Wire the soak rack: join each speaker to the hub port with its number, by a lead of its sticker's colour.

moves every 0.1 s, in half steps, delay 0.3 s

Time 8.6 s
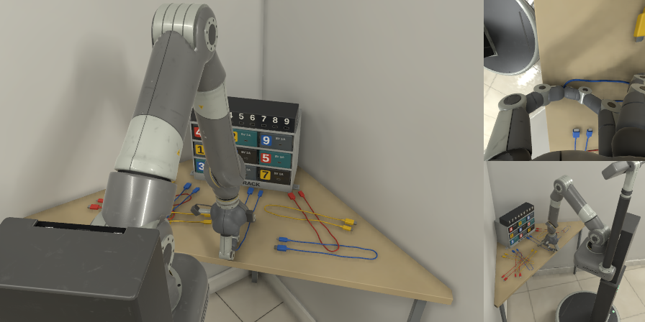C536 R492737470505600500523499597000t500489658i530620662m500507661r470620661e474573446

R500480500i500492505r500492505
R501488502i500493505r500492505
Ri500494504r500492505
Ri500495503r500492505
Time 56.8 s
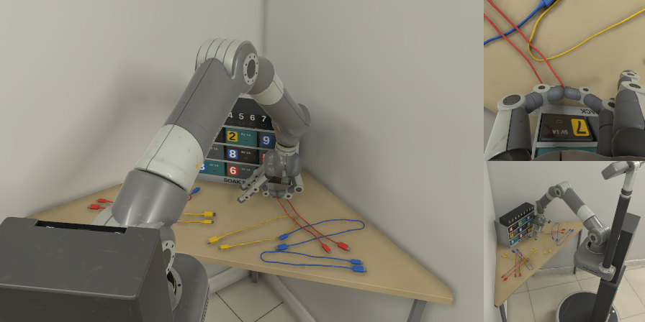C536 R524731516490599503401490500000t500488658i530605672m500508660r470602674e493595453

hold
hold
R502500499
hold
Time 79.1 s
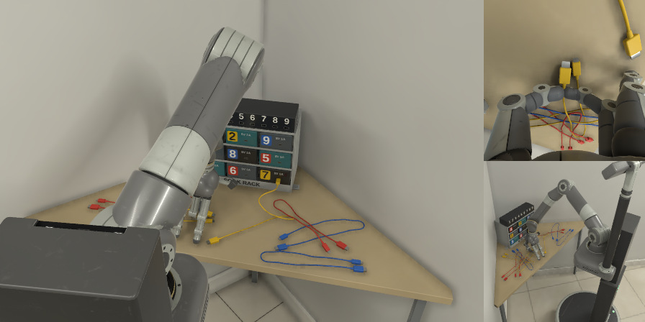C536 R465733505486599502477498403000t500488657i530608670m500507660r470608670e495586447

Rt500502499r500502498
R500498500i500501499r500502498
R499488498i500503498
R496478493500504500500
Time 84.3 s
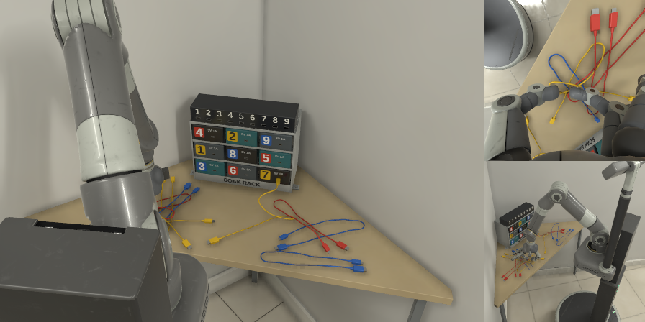C536 R432721492500600508481492598015t500480658i530625657m500518660r470625657e429566438

R469498514499580498500e423532482
R469498514498580501500e431534485
R470496516498580501500e438536486
R472498515498580501500e443538487
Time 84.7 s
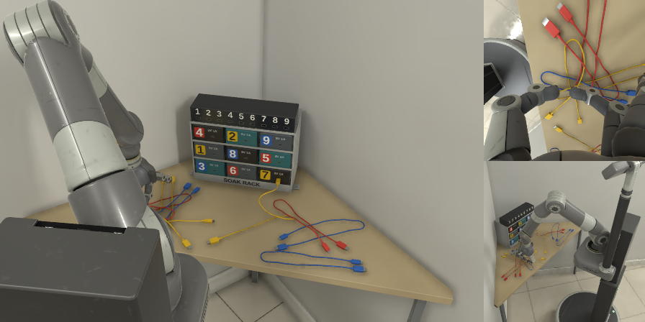C536 R426721495505600506534493594015t500480658i530625657m500518660r470625657e415570435

R471498513498580501500e449538489
R471498513498580501500
R472498515498580501500
R470498516498580501500
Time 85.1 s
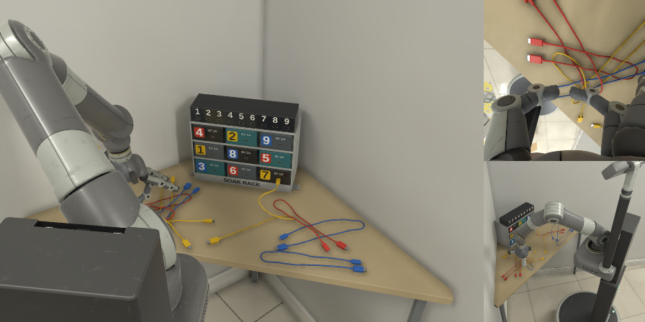C536 R419720498506600500583495556015t500480658i530625657m500518660r470625657e401578432

R470498516499580503500
R472498515501580502500
R472498515501578502500
R472502515501578502500
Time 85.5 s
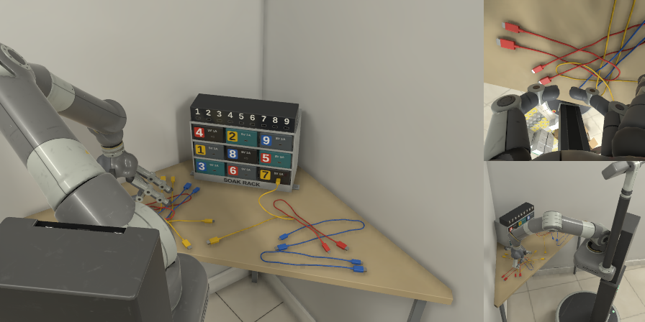C536 R413720501504600496600496498015t500480658i530625657m500518660r470625657e392587430

R474504514502574504500
R479506511502562504500
R481508508501550502500
R489514506500534500500e485528497
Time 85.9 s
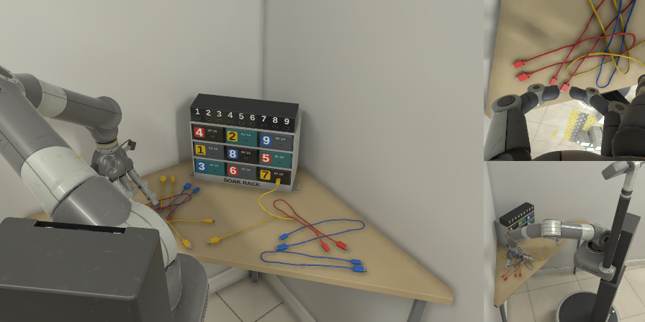C536 R406720504499600496577498436015t500480658i530625657m500518660r470625657e385596428

R493516504501520502500e488524499
R496510502e496510500
R500502500500502500500
hold
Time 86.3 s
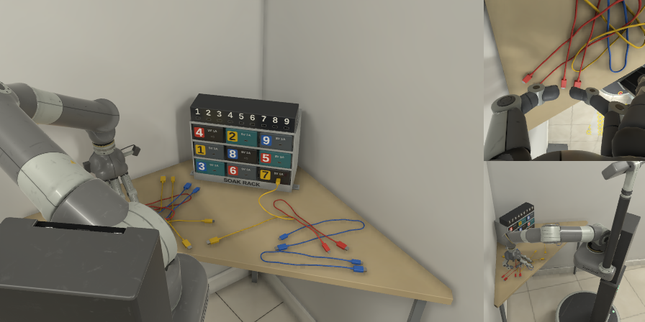C536 R402722506497600496555499417015t500480658i530625657m500518660r470625657e382601428

hold
R501522497497492504500
R500544496493486508500
R501552497493486508500
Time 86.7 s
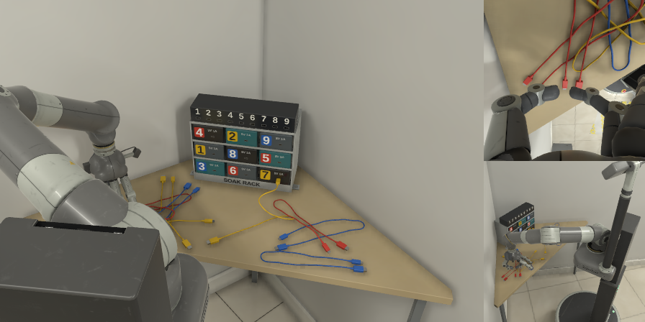C536 R402723506497600496554499416015t500480658i530625657m500518660r470625657e381602428

R501548497494490506500
R500538496497494504500
R501528497
R500516500500498500500
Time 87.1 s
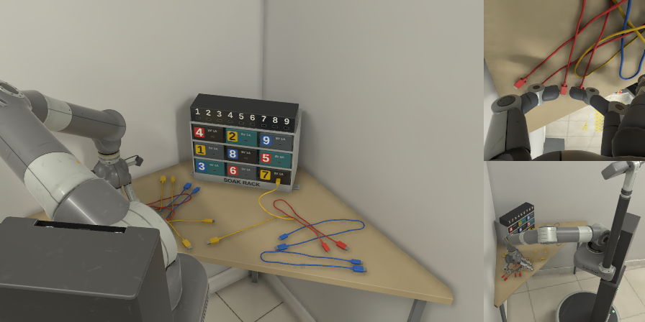C536 R402733505493599491562497422015t500480658i530625657m500518660r470625657e385607434

R500510500
R500506500
hold
hold
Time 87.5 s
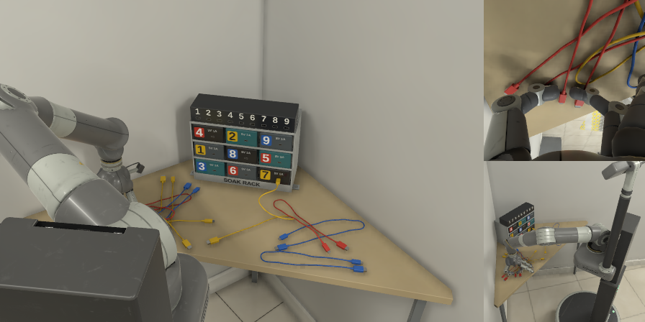C536 R402737505492599490564497423015t500480658i530625657m500518660r470625657e385609436

hold
Rt500504500m500495500
hold
hold
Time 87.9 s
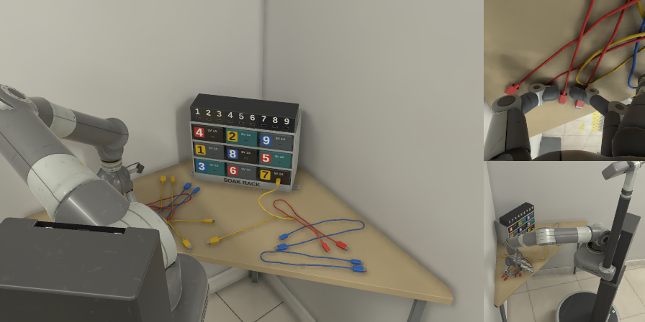C536 R402737505492599491564498423014t500480657i530625657m500518660r470625657e385609436

Rt500503501m500496501
Rt500503501m500496501
Rm500496501
Rt500499500m500499500
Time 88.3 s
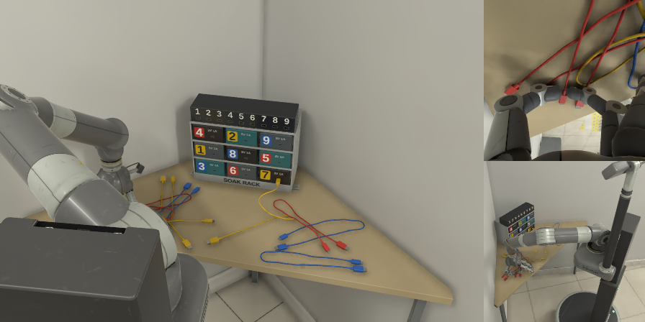C536 R402737505492599491564498423006t500484657i530625657m500513660r470625657e385609436

Rt500501499i500497503m500496498r500497503
Rt500503498i500493506m500494496r500493506
Ri500493506m500494497
R500500500i500492506r500493506
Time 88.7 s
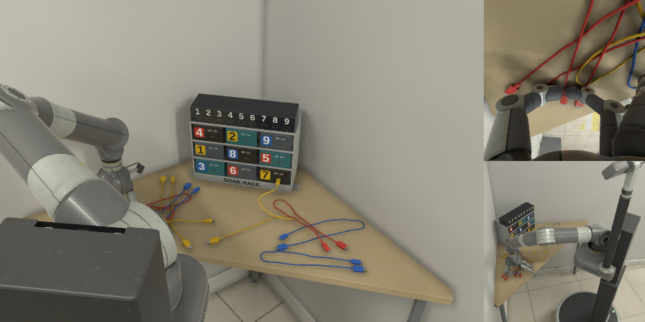C536 R402737505492599491564498423003t500485657i530624657m500511660r470625657e385609436

R500492500i500492506m500497499r500492506
R498484501i500492506m500496499r500492506
R500474500t500502500i500492506m500497499r500492506
R500468500t500501500i500492505m500499500r500494504
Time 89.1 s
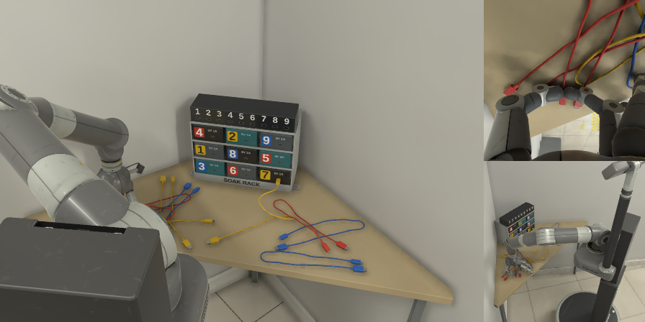C536 R402737505493599490564497423000t500486657i530618662m500508659r470617664e385609436

R500466500i500492505r500499500
R502474499i500496502m500498499r500504497
R502488499i500501500r500503498
Rr500499500
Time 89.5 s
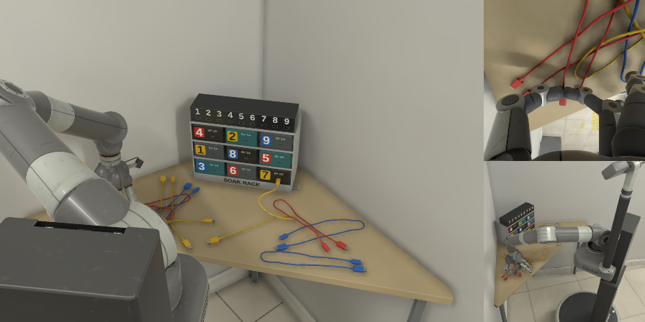C536 R402730505492599491564498423000t500487657i530608669m500508659r470608670e385605434

Ri500503499r500499500
Ri500501499
R493498495500502500500i500501499r500501499
R480496488
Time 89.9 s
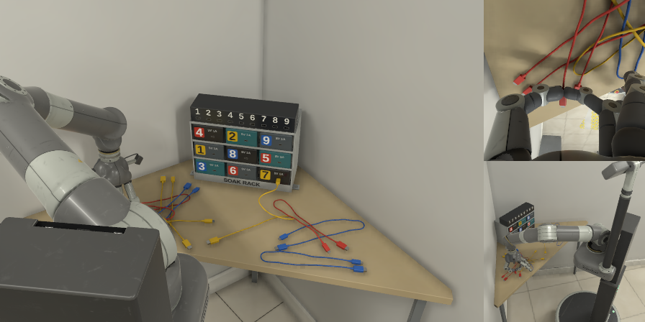C536 R402729505492599491564498423000t500487657i530610669m500508659r470610668e386603434

R467494481500504500500
R456492473500506500500
R449488468500506500500
R443488465500506500500e469494455
R441488466500506500500
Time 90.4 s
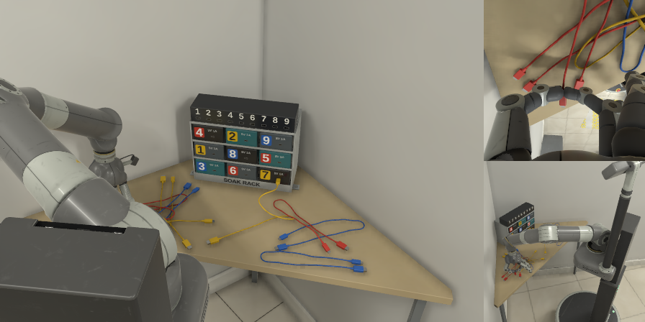C536 R397728502492599491562498421000t500487657i530610668m500508659r470610668e382602429

R445490466500506500500
R453490471498506501500t500502500i500499501r500499501
R463490477498504501500i500497502m500497499r500498502
R476494485500502500500t500502499i500495503m500496498r500495503
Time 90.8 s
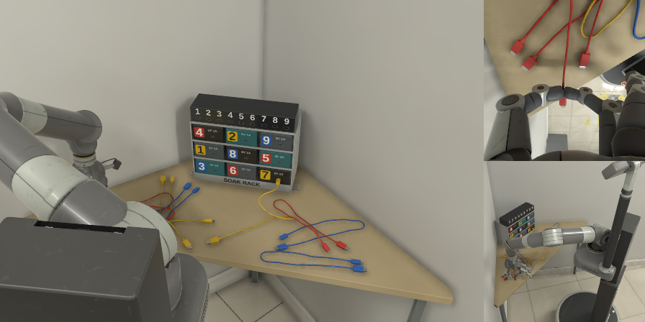C536 R385725494492599491558498418000t500487657i530610668m500508659r470610668e376600419

R490498494500502500500t500501500i500497501m500498499r500496502
Ri500499500m500498499r500499500
Ri500502498r500503498
Ri500503498
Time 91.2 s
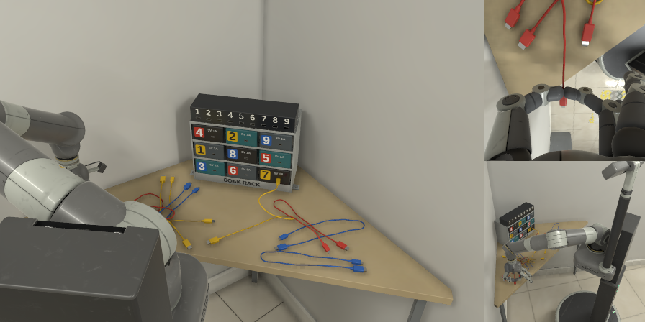C536 R378724490491599491555498417000t500487657i530607670m500508659r470607670e374599415

hold
hold
hold
R508486502t500504498i500502499m500494497r500502499
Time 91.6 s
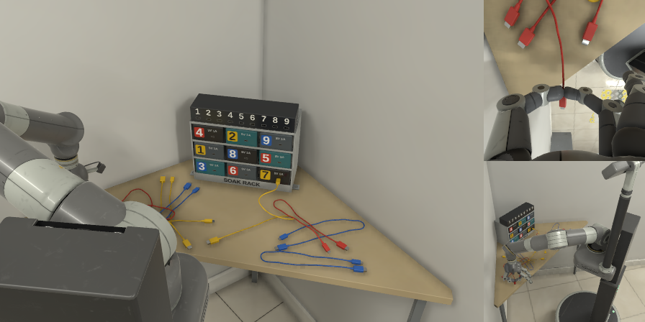C536 R378724490491599491555497417000t500487657i530609668m500508660r470609669e374599415

R517470507500496500500t500507496i500499501m500489493r500500501
R527452513500490500500t500510494i500495504m500484490r500495503
R536440517497486499500t500510494i500492505r500492505
R552428525496476497500i500492505r500494504
R562420531494466497500t500513493i500494503m500480487r500493504
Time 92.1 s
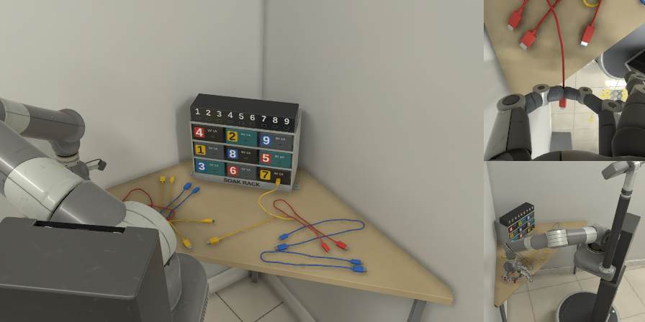C536 R379721491491599491556498417000t500488657i530610668m500507660r470610668e376597415

R568418534492458493500t500515491i500494503m500477484
R569422536494452492500t500517489m500474480r500497501
R568430534494444492500t500519487i500495502m500470477r500498501e538476525
R569440531495438491500t500519486i500497501m500470476r500498501
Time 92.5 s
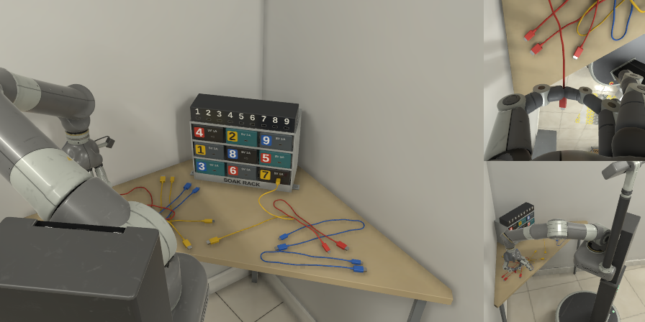C536 R392703496496599487573494432000t500488658i530601674m500507660r470602674e386585421

R567454528496434493500t500520486i500499500m500469475
R565464524496430493500m500468474r500499500
R563476521499426494500t500521485
R560486515500424496500m500467473r500499500
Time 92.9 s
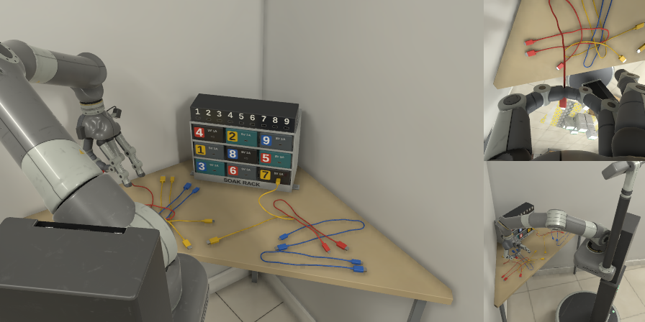C536 R407689504508598484594487470000t500489658i530596676m500507660r470598675e394579426

R559494509501424497500t500522484m500466472
R561500504502424499500
R561506499502424499500t500523483i500499501m500465470r500499501
R563510496500426500500
